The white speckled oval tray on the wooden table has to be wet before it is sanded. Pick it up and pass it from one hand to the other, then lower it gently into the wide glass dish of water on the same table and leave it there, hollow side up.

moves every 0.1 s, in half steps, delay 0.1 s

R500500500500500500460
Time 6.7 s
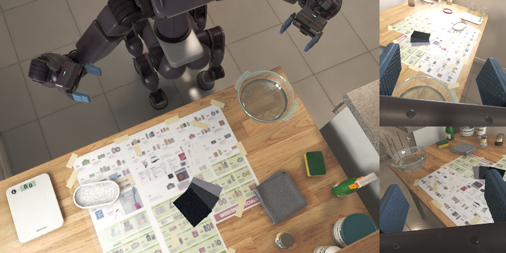C570 R429758376596507474474492404094e386829433 L594749416432506427427503568094e641809508

R506500489506504500460
R515498473514512503460
R525498456524522504500
R534498442534530505500
R537500432539536504460
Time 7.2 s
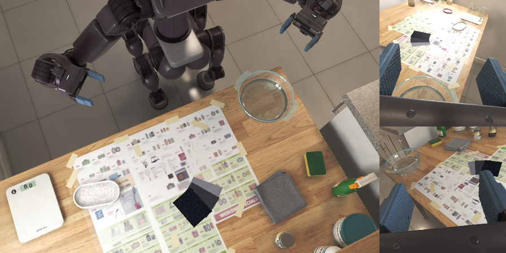C570 R434757368592514462461507408067e381823432 L593749416432507427427503568094e641809508

R537504432537540504463
R533510433537542504500
R530514436535542503500e470440471
R527518437532544504500
R527520439532544504500
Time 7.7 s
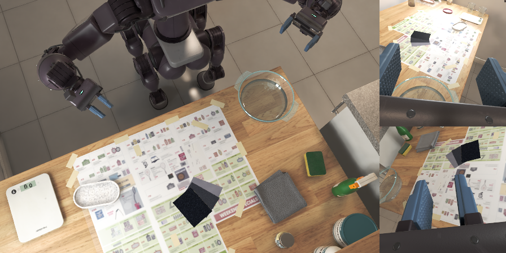C570 R442759352575531442434530431030e372810427 L593749416432507427427503568094e641809508

R523524442530546504500
R519528443528546503500
R516532446528548503500
R515536448529548501500
R514538452527548503500
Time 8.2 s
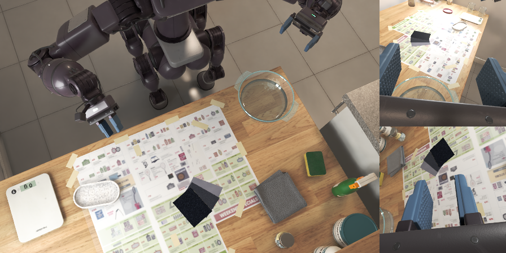C570 R447767337547551428413542473030e369794416 L593749416432507427427502568094e641809508

R511542453527548503500
R508544456525548502500
R505546460525548502500
R502550461524548504500
R500552462522548503500
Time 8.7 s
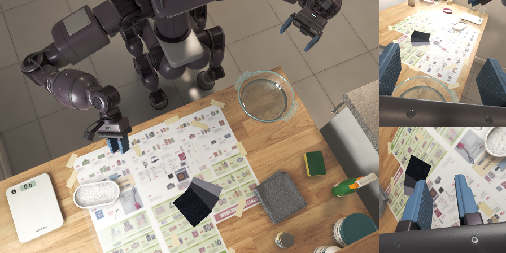C570 R450780324511570429412540526030e373774399 L593749416432507427427503568094e641809508

R495556465522548503500
R489560469522548503500
R482566471521550507500
R478572472520548511500
R463574473515546518500
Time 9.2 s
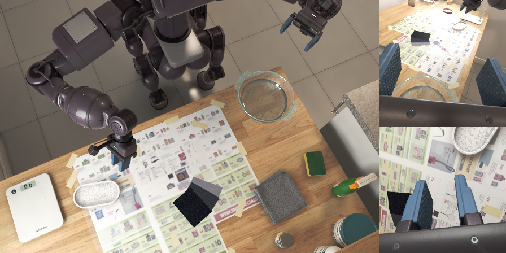C570 R446796315479582447433527569030e384773386 L593749416432507427427502568094e641809508

R444576477511542525500
R431574486507540530500e518500485
R425572490506542532500e514482484
R432562496508542528500e516488482
R449560502511540516500e521500482
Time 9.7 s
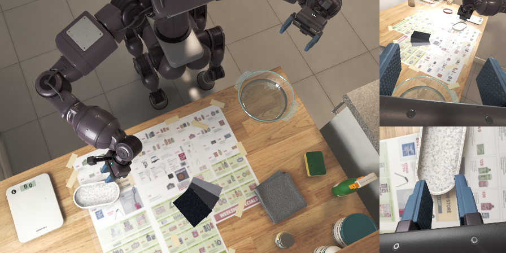C570 R429815311443576469460507591030e390774381 L594749416432507427427502568094e641809508

R465546503510534508500e518498485
R478530503508526503500e515500488
R491520503506516500500
R497512501
hold
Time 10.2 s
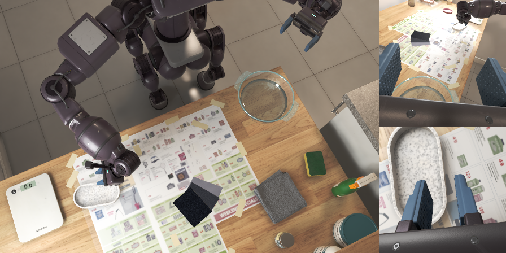C570 R424824312436575487480500598030e393775378 L593749416432507427427502568094e641809508

hold
R500502500500500500500
R496516494500502500500
R492528491500504500500
R492534491
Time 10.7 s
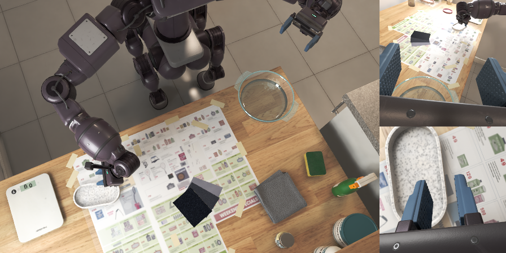C570 R423826311435575487481500598030e394777378 L593749416432507427427503568094e641809508

R496534494500502500500
R497528497500502500500
R499524497
R500518500
R500514500
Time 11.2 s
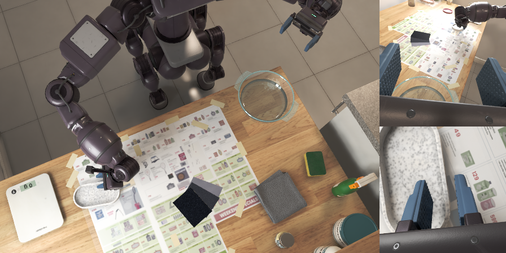C570 R422833310435575488482500598030e395780378 L593749416432507427427503568094e641809508

hold
R500502500
hold
hold
R500500500500500500470
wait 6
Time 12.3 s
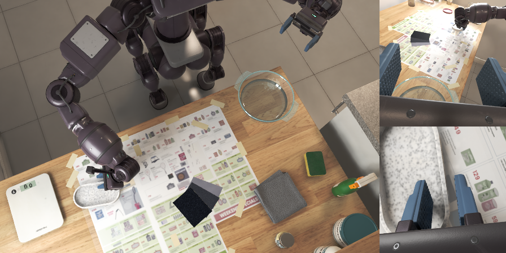C570 R422834310435575488482500598030e395781378 L593749416432507427427502568094e641809508

hold
hold
hold
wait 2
R506478502500490500500 L487508494501502496460
R513456504500476500500 L475516485504506493460
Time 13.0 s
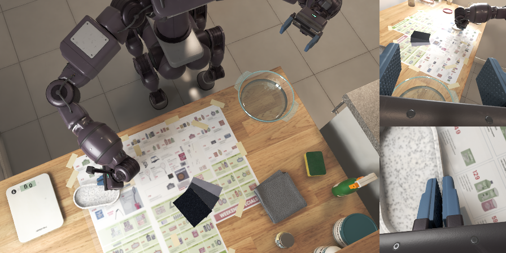C570 R422834310435575488482500598005e395780378 L593749416432507427427503568094e641809507

R523442508500462500500 L461520477506510489460
R532446511500452500500 L454528472507512485500
R537454510500446500500 L450532467508512484500
R538462513500444500500 L449532468508512484460
R539468515500444500500 L449530468508512484460
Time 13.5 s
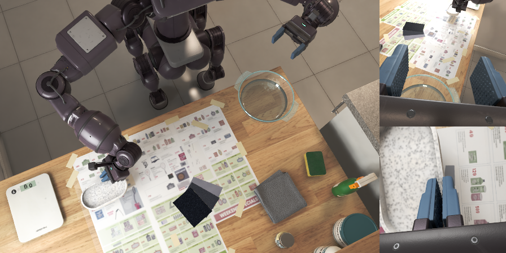C570 R429822312443575467449500586005e389771381 L583755410427517434434506575070e644804500

R543474516501446498500 L449532470508512484500
R547480518501446498500 L449532468507512485500
R548486520500446500500 L449530468507512485500
R552488521498444499500 L449530468508512484500
R554490522499444497500 L451530469508512484500
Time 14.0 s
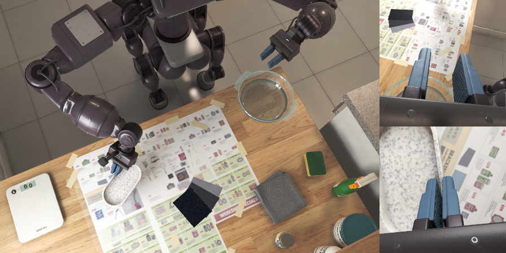C570 R441816317467575444413499550005e383761385 L570763401424532444444510582030e645798486

R553490524501446498500 L451530469508512484500
R553492524501446498500 L451530469508512484500
R553492524500444500500 L449530468509512486500
R554492527500444500500 L449530470507512485500
R554490527501446498500 L451530469508512484500
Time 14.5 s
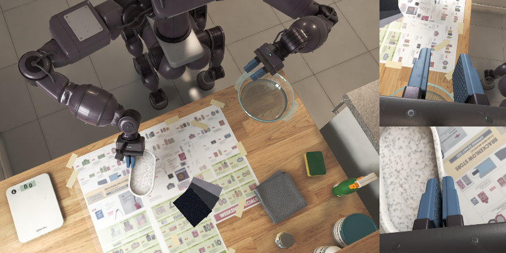C570 R455814323499576435400499501005e381754389 L556771393424547455455511588030e642796468

R554492527501446498500 L451530469508512484500
R553492526499444497500e500476506 L451530469508512484500
R554494528501444498500 L451532469508512484500
R553490530501444498500 L451530469507512485500
R553494530501446498500 L451532469507512485500
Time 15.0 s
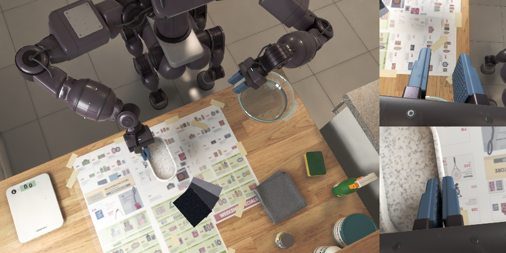C570 R471811332534576444415499448005e380749390 L542780384428561468468511594030e631793448

R554492528501446498500 L451530469508512484500
R553492530501444498500 L451528469508512484500
R551490532501444498500 L451528471508512484500
R551492532501444498500 L450530473507512485500
R553492532501444498500 L449532475507512485500
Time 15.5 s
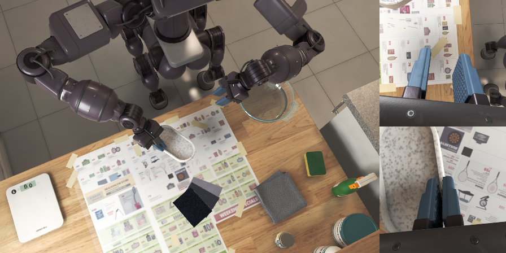C570 R484809340557576467451499413005e382752388 L529789376435573481480507598030e619790433

R550492533501446498500 L449532477508512484500
R545490530501450498500 L447530482508512484500
R541492528501454498500 L447530489508512484500
R532494523500464500500 L449528494505510485500
R522496516500474500500 L455526496504510487500
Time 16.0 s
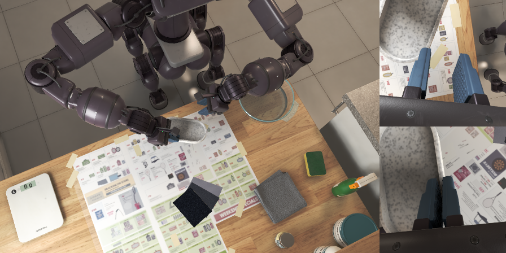C570 R496808348566575496494500400005e387760382 L515797371444583494492503600030e606787422

R510496508500486500500 L465518499505508491500
L475514500504506493500
L485508499501502496500
R502498501503500499500
Re501494498
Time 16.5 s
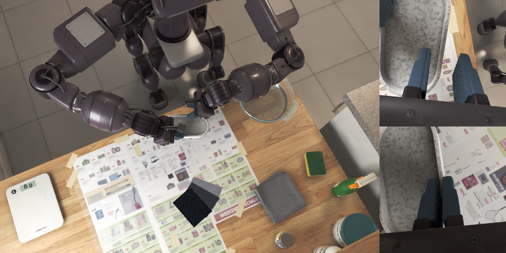C570 R498807349565576501503500400005e388762381 L508801371450587499497500600030e599786418

R500500500
hold
L497498501
L480506502498500499500
L464516501496500499500
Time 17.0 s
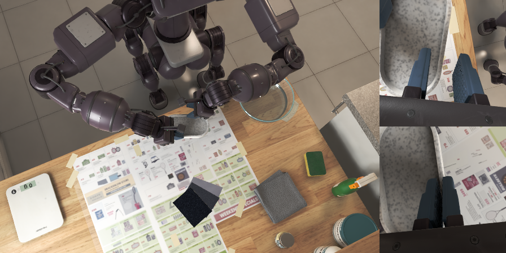C570 R498807349566575502503500400005e388761381 L508801371450587498497500600030e600787418

L462522500497500497500
L470524501
L481526500498500499500
L492526499
L498520499
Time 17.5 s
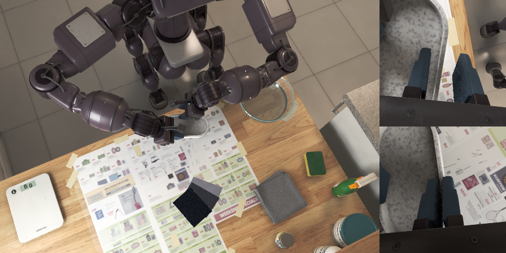C570 R498807349566575502503500400005e388761381 L499807371451587496497503600030e594789416

L499514502
L499508502
hold
hold
hold
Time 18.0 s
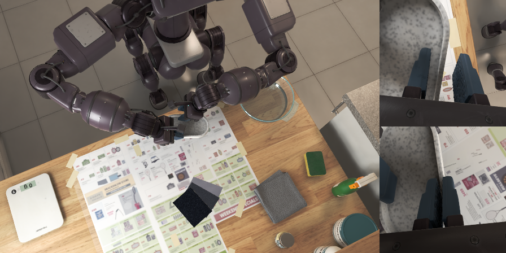C570 R498807349566575502503500400005e388761381 L499810371451587496497503600030e594790417

L500500500500500500470
hold
hold
hold
hold
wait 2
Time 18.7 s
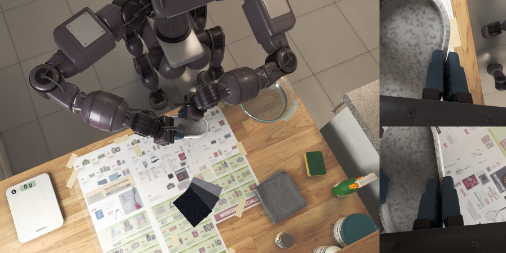C570 R498807349566575502502500400005e388761381 L499810371451587496497503600005e594790417

hold
R500500500500500500529
hold
hold
hold
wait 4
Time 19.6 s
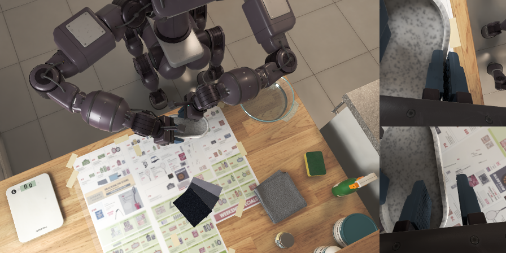C570 R498807349566575502502500400034e388761381 L499810371451587497497502600005e594791417

R494492498
R482478496
R464468488500512500500 L509498503500496500500
R446470478500530500500 L525498508500486500500
R435476468498544499500 L553498518500472500500
R432482465500550500500 L584498526500458500500
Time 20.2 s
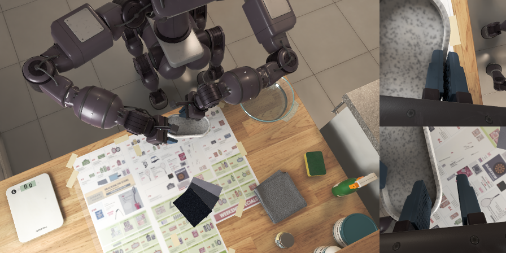C570 R491802346566575495493500400034e384753385 L502810372451587495493502600005e596791418

R434484465500550500500 L603498532499448502500
R434484465499552502500 L608498536499446502500
R435486468499550502500 L608500536500446500500
R439488469500546500500 L609498534500444500500
R449490475500538500500 L608500536502444501500
